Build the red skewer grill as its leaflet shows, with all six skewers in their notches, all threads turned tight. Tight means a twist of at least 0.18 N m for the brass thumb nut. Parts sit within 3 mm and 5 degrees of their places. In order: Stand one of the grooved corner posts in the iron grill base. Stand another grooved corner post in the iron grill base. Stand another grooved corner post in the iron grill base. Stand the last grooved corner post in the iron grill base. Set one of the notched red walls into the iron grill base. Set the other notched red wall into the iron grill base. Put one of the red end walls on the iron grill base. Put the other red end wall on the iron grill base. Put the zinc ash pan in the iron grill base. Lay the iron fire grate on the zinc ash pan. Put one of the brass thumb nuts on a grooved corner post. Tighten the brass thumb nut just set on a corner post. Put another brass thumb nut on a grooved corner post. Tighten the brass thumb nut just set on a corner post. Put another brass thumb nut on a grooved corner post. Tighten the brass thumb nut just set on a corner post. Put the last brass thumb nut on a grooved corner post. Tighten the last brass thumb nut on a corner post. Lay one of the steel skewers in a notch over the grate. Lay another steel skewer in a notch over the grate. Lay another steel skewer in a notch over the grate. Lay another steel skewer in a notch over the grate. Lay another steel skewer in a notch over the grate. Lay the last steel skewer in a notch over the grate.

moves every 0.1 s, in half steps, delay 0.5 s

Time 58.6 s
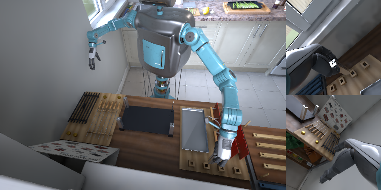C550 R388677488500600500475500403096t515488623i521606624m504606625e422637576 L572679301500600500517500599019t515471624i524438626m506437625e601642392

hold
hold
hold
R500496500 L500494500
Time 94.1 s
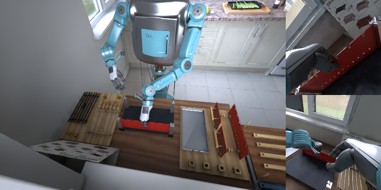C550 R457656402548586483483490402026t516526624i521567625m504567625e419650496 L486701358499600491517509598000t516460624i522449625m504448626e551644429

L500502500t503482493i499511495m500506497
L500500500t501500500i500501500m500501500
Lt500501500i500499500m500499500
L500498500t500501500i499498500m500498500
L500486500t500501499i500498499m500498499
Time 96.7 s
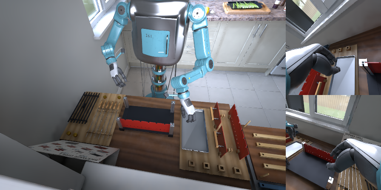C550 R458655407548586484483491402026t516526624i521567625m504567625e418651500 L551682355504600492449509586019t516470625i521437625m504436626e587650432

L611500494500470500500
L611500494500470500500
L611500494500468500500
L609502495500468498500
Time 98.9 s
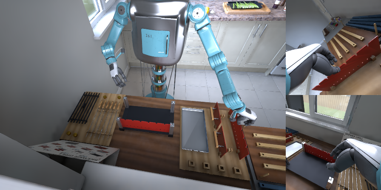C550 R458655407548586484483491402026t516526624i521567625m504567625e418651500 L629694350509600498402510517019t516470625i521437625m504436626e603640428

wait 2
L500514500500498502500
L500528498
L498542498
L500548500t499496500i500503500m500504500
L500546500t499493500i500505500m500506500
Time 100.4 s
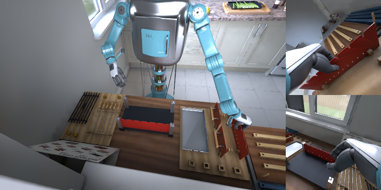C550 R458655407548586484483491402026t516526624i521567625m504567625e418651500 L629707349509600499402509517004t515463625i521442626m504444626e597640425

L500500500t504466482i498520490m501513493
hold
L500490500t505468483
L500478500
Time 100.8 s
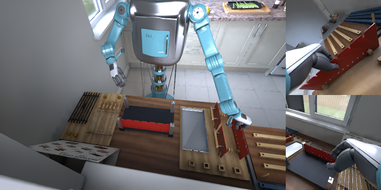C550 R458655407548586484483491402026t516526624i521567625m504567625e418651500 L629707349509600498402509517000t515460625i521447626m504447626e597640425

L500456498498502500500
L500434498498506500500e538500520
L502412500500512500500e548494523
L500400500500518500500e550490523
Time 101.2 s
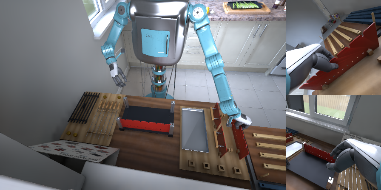C550 R458655407548586484483491402026t516526624i521567625m504567625e418651500 L629707349509600499402509517000t515458624i522447625m503447626e597640425

L498392502500524500500e552486524
L489388505500528500500e552482522
L469400511500532500500e546486523
L439424522500534500500e531496525
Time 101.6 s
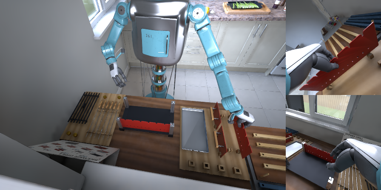C550 R458655407548586484483491402026t516526624i521567625m504567625e418651500 L629698349509600498402509520000t516458624i522447625m503447626e601641428

L414454531502534500500e517508528
L399478538502532500500e505514525
L393492539500530500500
L393496539500530500500
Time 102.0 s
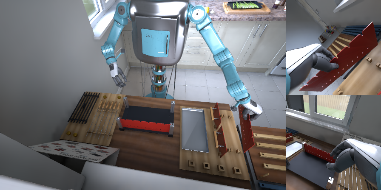C550 R458655407548586484483491402026t516526624i521567625m504567625e418651500 L628676350508600496407509537000t516458624i522447625m503447626e612638433

L393496539500530500500
L391496539502530502500
L391496539502530502500t502468483e478518502
L391496539500530500500e474516497
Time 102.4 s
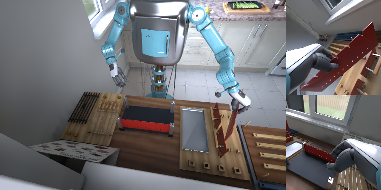C550 R458655407548586484483491402026t516526624i521567625m504567625e418651500 L612669356508600495417509556000t516458624i522447625m503447626e616639438

L391496539500528500500e468516495
L391496539500528502500e463518492
L393496539500530502500e461518492
L393496539502530500500e455518489
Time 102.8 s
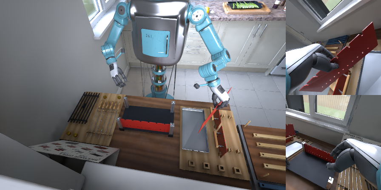C550 R458655407548586484483491402026t516526624i521567625m504567625e418651500 L587669365506600493434509574000t516458624i522447625m503447626e613644441

L393496539502530500500e451516489
L393496539500530502500e449516489
L393496539500530502500e445516488
L393496539500528500500e441512488
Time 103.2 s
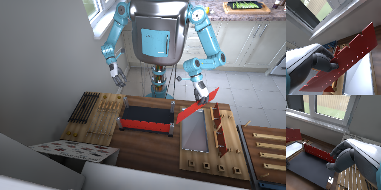C550 R458655407548586484483491402026t516526624i521567625m504567625e418650500 L567669373505600492448509585000t516458624i522447625m503447626e607648441

L393496539500528500500e439510489
L395496539500530500500e439508491
L393496539502530502500e436506493
L393496539500530502500e434502493
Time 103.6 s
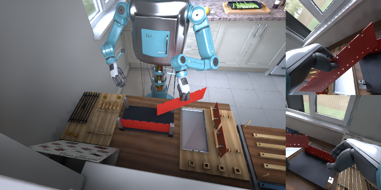C550 R458655407548586484483491402026t516526624i521567625m504567625e418651500 L542669382503600491471509595000t516458624i522447625m503447626e596651439

L399496538500528500500e436500495
L408496534500526500500e442498496
L425496528502520502500e452496497
L448496521502514502500
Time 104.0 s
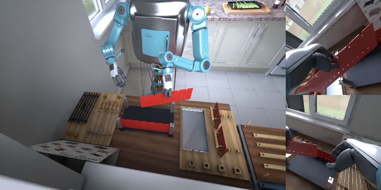C550 R458655407548586484483491402026t516526624i521567625m504567625e418651500 L520669391501600491492509599000t516458624i522447625m503447626e583654437

L468494513500510502500
hold
L498496502
hold
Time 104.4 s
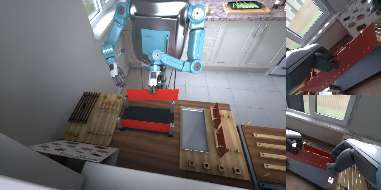C550 R458655407548586484483491402026t516526624i521567625m504567625e418651500 L499669398500600491511509599000t516458624i522447625m503447626e570654436

hold
Lt501468483i497520489m502513492
hold
L502496502
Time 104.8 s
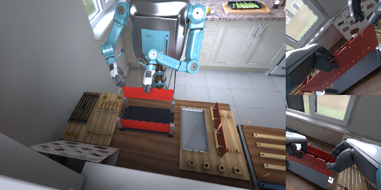C550 R458655407548586484483491402026t516526624i521567625m504567625e418651500 L493669400499600491517509598000t516458624i522447625m503447626e565653436

Li498520490m501512493
hold
hold
Lm498510495
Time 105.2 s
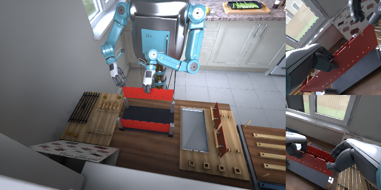C550 R458655407548586484483491402026t516526624i521567625m504567625e418651500 L493669400498600491517509598000t516458624i521447625m504447625e565653436

hold
hold
R500510500 Lm500513493
R500524498
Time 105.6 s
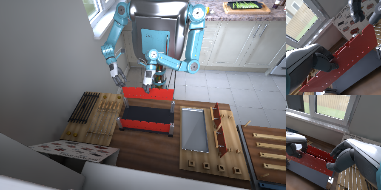C550 R458655407548586484483491402026t516526624i521567625m504567625e418651500 L494669401498600491517509598000t516458624i522447625m507447625e565653436

R500538498
R500546500t499502500i500498500m500497500
R500542500t499504500i500496500m500495500 Lm498512494
R500530502i500496500m500495500
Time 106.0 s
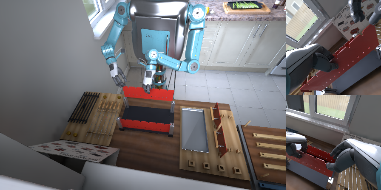C550 R458655407548586484483491402026t516526624i521567625m504567625e418651500 L494669401498600491517509598000t515458624i522447625m505447626e565653436

R500516500t500504500i500496500m500495500
Rt500503500i500496500m500495500 Lm500513493
Rt500503500i500496500m500495500
Rt500503500i500495500m500495500
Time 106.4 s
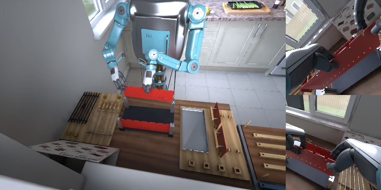C550 R458663406548586484483491402024t515527624i521566625m504566625e420652502 L494669401498600491517509598000t515458624i522447625m507447626e565653436

Rt500503500i500495500m500495500 Lm504514492
Rt500503500i500495500m500501500
Rt500504500i500495500m500502500
Ri500495500
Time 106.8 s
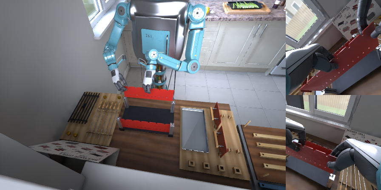C550 R458666406548586484483491402014t515531624i521561625m504560625e421653504 L494669401498600491517509598000t515458624i521447625m502447626e565653436

Rt500504500i500495500
Rt500504501
R500500502t500499500i500498499m500499500
Rt501505498i499494498m500497499
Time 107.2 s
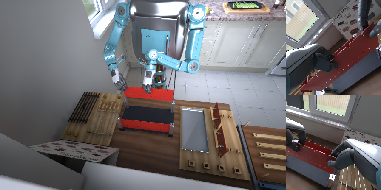C550 R458666406548586484483491402006t515535624i521556625m504556625e421653504 L494669401498600491517509598000t515459624i521447625m503447626e565653436

Rt501511495i499491496m500495498
Rt501516494i499489495m500495497
Rt501514495i499489495
Ri499488495m501498499
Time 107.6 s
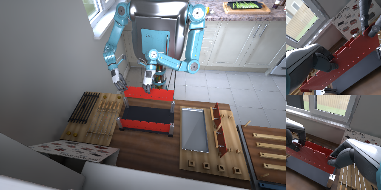C550 R458666406548586484483491402003t515537625i521553626m504558626e421653504 L494669401498600491517509598000t515459624i521447625m503447626e565653436

Ri499487495
hold
hold
R500502500
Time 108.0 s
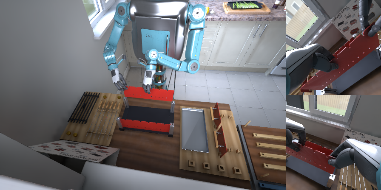C550 R458666406548586484483491402000t515539623i521552626m504553623e421653504 L493669401498600491517509598000t515459624i522448625m503447626e565653436

R500506500 L500500500
R500508500 L502504500
R502508500 L502506502
R502508502 L502504502
R500510502 L502504500
R500510500 L500504500
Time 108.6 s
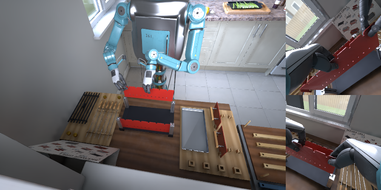C550 R458666406548586484483491402000t516539624i522552626m505553623e421653504 L493669401498600491517509598000t515459624i522448625m503447626e565653436

R500508500 L502504500
R502506500 L502504500
R504506500 L502504500
R502506500 L502504500
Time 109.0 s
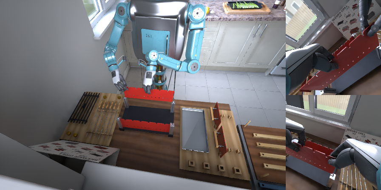C550 R458668406548586484483491402000t516539624i522552626m505553623e421654505 L494671401498600491517509598000t515459624i522448625m503447626e566654437

R502508500 L502504500
R502508500 L502502500
R500510502 L500502500
R498510502 L498502500
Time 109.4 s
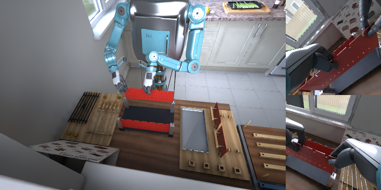C550 R458670406548586484483491402000t516539624i522552626m505553623e421654505 L494673401498600491517509598000t515459624i522448625m503447626e567654437

R498510502 L498502500
R498506500 L500500502
R500504500 L500498502
hold
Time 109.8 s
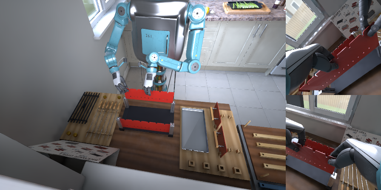C550 R459671406548586484483491402000t516539624i522552626m505553623e422654505 L494675401498600491517509598000t515459624i522447625m503447626e568655438

hold
hold
hold
hold
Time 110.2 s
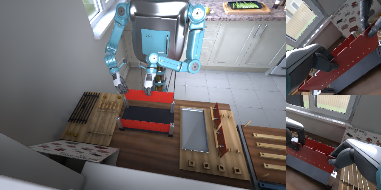C550 R458673406548586484483491402000t516539624i522552626m505553623e422655506 L494676401498600491517509598000t515459624i522447625m503447626e568655438

hold
R500498502t501507498i499494498m500499500
R500496502t501500500i500499500m500499500 L500496500
Rt500499500i500501500m500501500 L500504498
R500496500t500498500i500501500m500502500 L498514498
R500486500t500498500i500502500m500503500 L498526498
R500474500t500498500i500506501m500504500 L498536500
R500468500t500492500i500515498m500510501 L498548500
R500468500t499490500i500517499m500511501 L500554500e511506511
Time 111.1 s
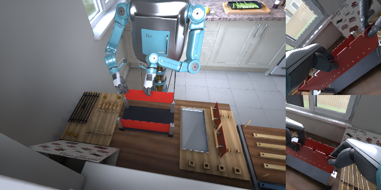C550 R458673406548586484483491402000t516539624i522552626m505553624e422654506 L494676401498600491517509598000t515459624i522448625m503447626e568655438

R500478500i500512499 L502556500e509506509
R500492502i500505500 L502556500e507506511
Rm499501501 L500546500e503506510
L500532500e501504508
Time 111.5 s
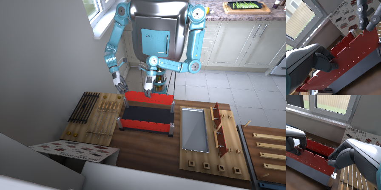C550 R458670406548586484483491402003t516536624i521552626m505556624e422654505 L494682400498600491517509598000t515459624i521448625m503447626e569656440

L500522502e500502504
L500516500
L500508500
hold
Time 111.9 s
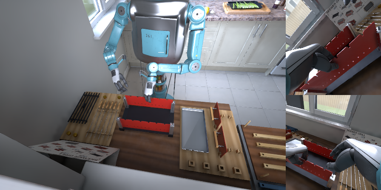C550 R458666406548586484483491402025t515527624i522568626m505567625e421653504 L494694400498600492517509598000t515459624i521448625m503447626e571658442

hold
hold
R489500507502500502500 L500502500t500482493i499510496m501507496
R476502516501498506500 L500500500t499500500i500501500m500501500
